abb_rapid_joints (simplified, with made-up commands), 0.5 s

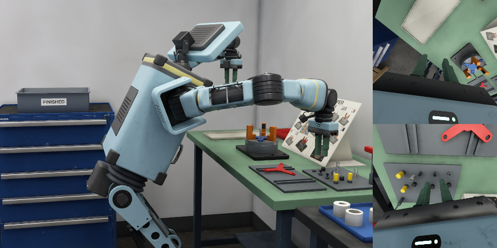R joints 138 50 -118 83 -75 80 15, 570 -367 99, 0 0 -100, -24 97 0, 24. L joints 149 59 -91 97 110 -114 -109, 455 359 306, 0 0 -100, 49 -87 0, 38. Torso joints 406. Base. Camera -327 -1887 487, 23 96 -17, 97 -24 1
T_ROB_R: MoveAbsJ [137.7,49.6,-117.8,83.0,-75.2,80.3,14.9], v10, fine, tool0;
T_ROB_R: g_MoveTo 24.0;
T_ROB_L: MoveAbsJ [148.5,59.2,-91.0,96.8,110.5,-113.9,-108.6], v10, fine, tool0;
T_ROB_L: g_MoveTo 38.3;
Set_torso [406.3];
Set_base [0.0,0.0,0.0];

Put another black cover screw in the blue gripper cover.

T_ROB_R: MoveAbsJ [134.5,49.8,-118.1,83.4,-77.0,77.1,15.1], v80, fine, tool0;
Set_base [-0.1,0.0,0.0];
